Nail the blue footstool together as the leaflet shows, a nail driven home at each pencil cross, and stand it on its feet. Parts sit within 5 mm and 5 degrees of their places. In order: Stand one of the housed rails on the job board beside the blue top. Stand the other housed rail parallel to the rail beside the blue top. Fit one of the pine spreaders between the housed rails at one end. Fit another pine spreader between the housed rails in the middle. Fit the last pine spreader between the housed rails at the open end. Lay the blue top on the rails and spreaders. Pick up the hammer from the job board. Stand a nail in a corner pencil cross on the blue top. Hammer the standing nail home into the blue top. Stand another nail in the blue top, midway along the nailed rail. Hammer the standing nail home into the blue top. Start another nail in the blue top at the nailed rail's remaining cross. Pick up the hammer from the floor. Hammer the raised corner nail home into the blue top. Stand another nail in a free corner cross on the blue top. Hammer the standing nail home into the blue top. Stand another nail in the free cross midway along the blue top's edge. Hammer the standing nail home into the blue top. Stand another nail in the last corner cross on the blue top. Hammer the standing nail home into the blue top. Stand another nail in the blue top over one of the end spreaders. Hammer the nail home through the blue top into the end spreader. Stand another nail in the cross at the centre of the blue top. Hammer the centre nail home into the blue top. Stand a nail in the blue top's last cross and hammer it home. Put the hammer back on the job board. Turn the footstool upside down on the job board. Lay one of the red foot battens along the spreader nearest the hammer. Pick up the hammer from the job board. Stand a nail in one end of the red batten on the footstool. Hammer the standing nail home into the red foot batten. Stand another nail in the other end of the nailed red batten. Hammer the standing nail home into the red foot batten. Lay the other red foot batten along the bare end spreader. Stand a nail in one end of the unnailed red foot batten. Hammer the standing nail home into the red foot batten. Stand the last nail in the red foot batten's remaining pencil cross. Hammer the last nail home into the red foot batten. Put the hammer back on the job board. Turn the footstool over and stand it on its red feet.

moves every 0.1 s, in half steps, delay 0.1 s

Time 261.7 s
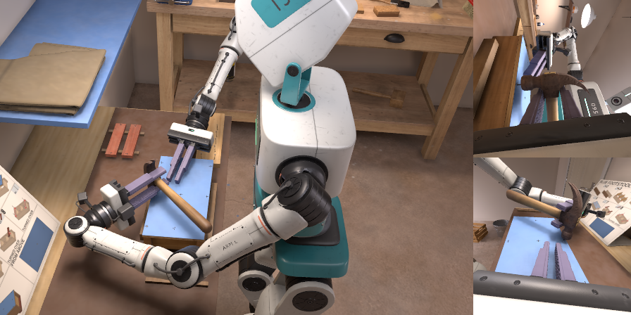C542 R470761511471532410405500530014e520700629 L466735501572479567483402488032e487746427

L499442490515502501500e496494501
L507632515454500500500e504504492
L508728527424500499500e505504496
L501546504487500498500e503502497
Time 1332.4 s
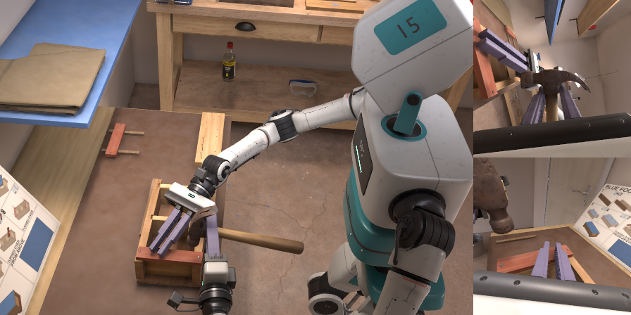C542 R467755443449533421416500554014e551739553 L499731447491498600501400498030e577745361

L498504501496500499500
hold
hold
hold
L500482500496500547500
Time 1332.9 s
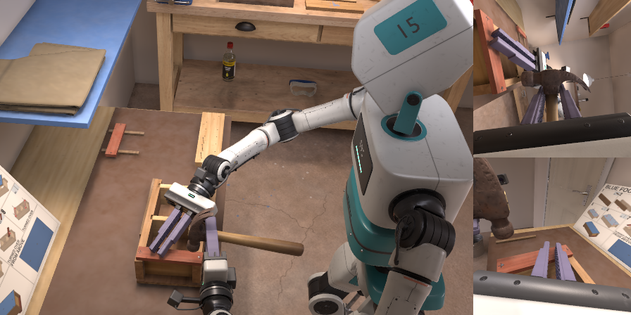C542 R467755443449533421416500554014e551739553 L499732447491500600500400500030e577745361

L500466500492500595500
L500464500490500612500e492516521
L498472501490500612500e490516522
L497478499491500612500e490520526
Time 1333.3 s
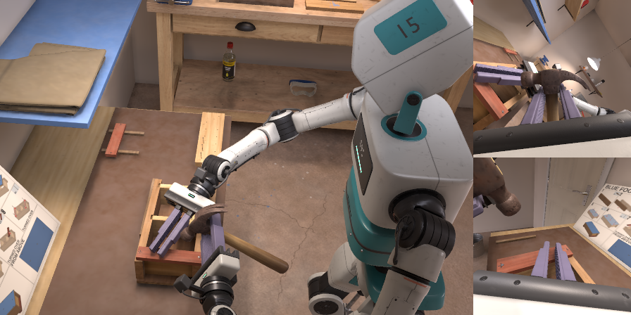C542 R467755443449533421416500554014e551739553 L499726447491500600563422506030e575748365

L499482498491500604500e491520526
L500488500495500564500e495510516
L498494501498500521511e497502505
L498500501
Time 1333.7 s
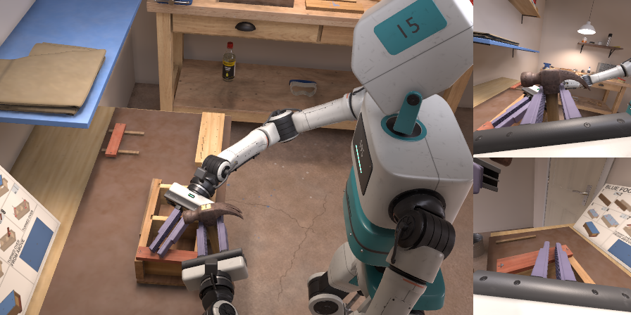C542 R467755443449533421416500554014e551739553 L499723447491500600596473508030e574751369

hold
hold
L500496500502500499460
L500498500502500499460
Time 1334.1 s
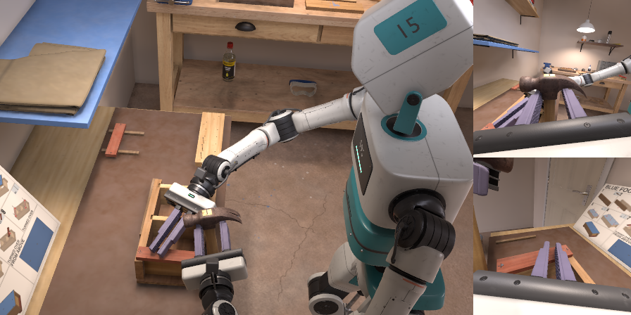C542 R467755443449533421416500554014e551739553 L499723447491500600596472509041e574751369

L500498500500500500460
L500498500500500500462
hold
hold
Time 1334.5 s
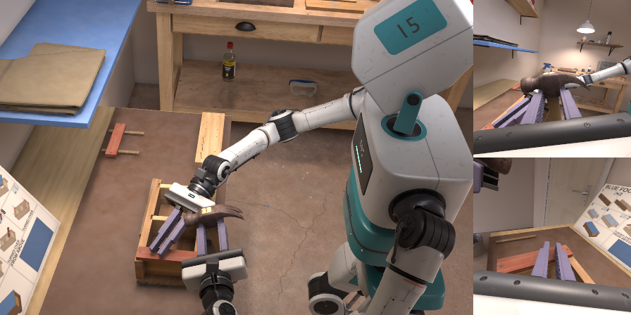C542 R467755443449533421416500554014e551739553 L499723447491500600596472509031e574751369

L500500500502500493500
L500506500504500453500
L498514501507500410500
L497518499510500392500
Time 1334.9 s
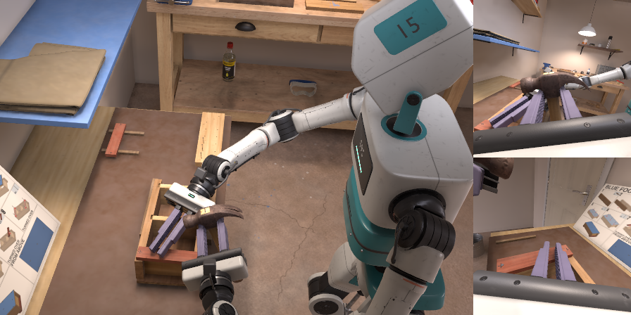C542 R467755443449533421416500554014e551739553 L499724447491500600586449508031e575749367

L499520498511500389500e509476470
L500528500510500388500
L500534500509500396500
L500522500505500436500
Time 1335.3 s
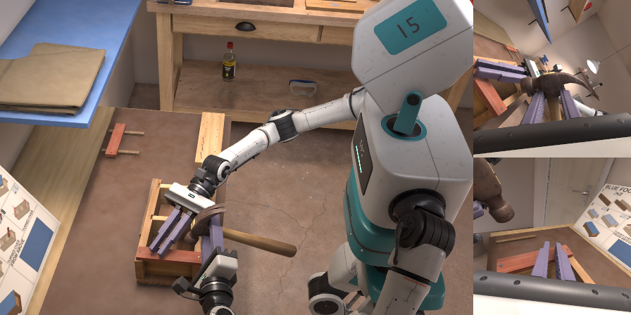C542 R467755443449533421416500554014e551739553 L499730447491500600519402502031e576745361

L499506498
L500498500499500498500
hold
L500492500505500503500
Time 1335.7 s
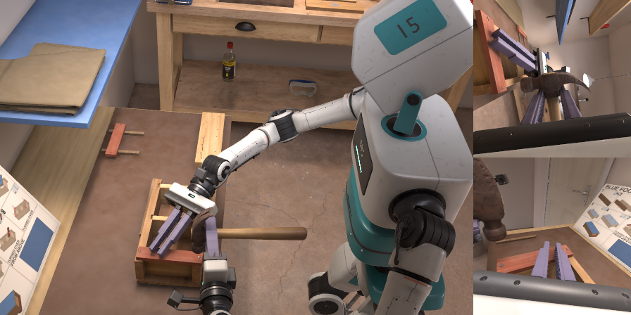C542 R467755443449533421416500554014e551739553 L499732447491501600500400501031e577745361

L500460500529502518500
L502434499550502530500
L502452499538502521500
L499504503509500501500
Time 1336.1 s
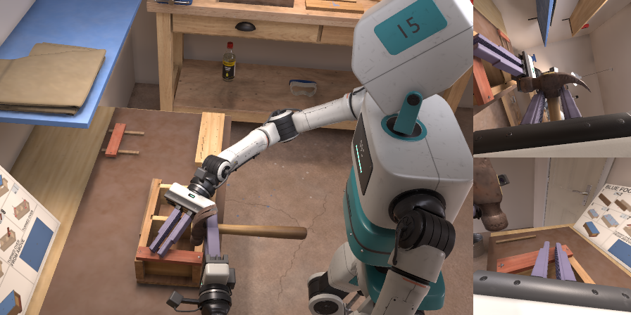C542 R467755443449533421416500554014e551739553 L499723446493476597514404477031e576753369

L489642518471500463500e512494486
L486732528453500437500e509490482
L497550505491500486500e505498496
L506358479525498540500e495502506
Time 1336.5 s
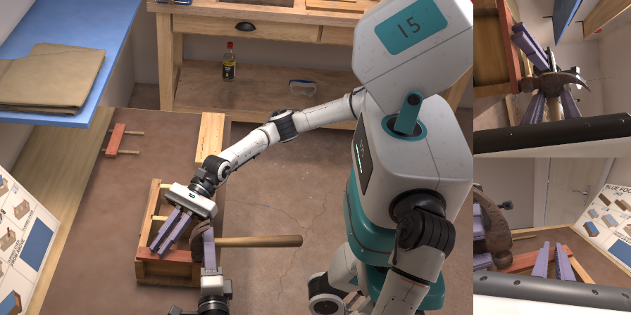C542 R468755443449533421416499554014e551739553 L498744450491491599494401490031e578752367

L505332475537500543500
L506444494511500513500
L493634517474500464500
L485730526453500439500e508494487
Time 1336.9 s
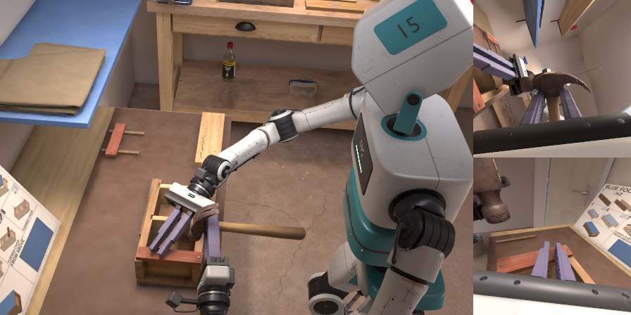C542 R467755443449533421416500554014e551739553 L499727447492479597510403480031e577752368

L497548503492500488500e503498495
L507358481528498542500e494502506
L505330477539500544500
L508442491511502513500
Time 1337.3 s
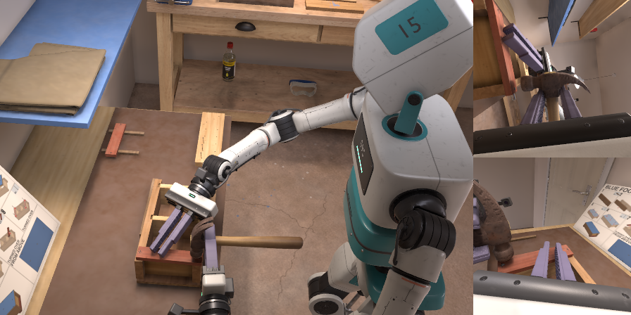C542 R466755443449533421416500554014e551739553 L498726447493477597512403478031e576752369

L493634517474500464500
L485730526453500439500e511494488
L497546503492500488500e505498494
L507358481526498542500e495502506
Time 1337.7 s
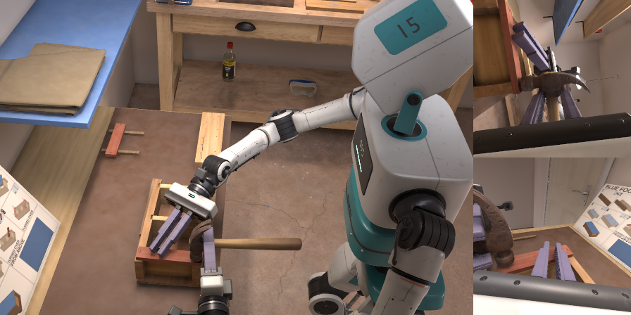C542 R468755443449533421416499554014e551739553 L498744450491492599494401491031e578752367

L505330477537500543500e489506512
L508442491511500513500e494498502
L493634517474500464500e512498490
L485730526455500439500e508496491
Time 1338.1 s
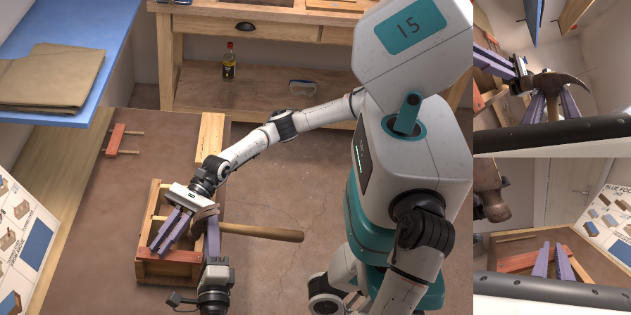C542 R467755443449533421416500554014e551739553 L499727447492479597510403480031e577752368

L497546503492500488500e504500499
L507358481526498542500e494504508
L505330477537500545500e489506512
L506442494511500515500
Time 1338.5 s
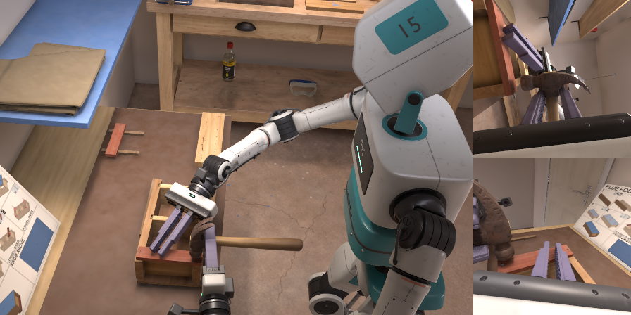C542 R466755443449533421416500554014e551739553 L498726447493477597512403478031e576752369

L493632517476500464500
L485730526455500439500e509494489
L497548503492500488500e505498494
L506364479521498540500e496498499
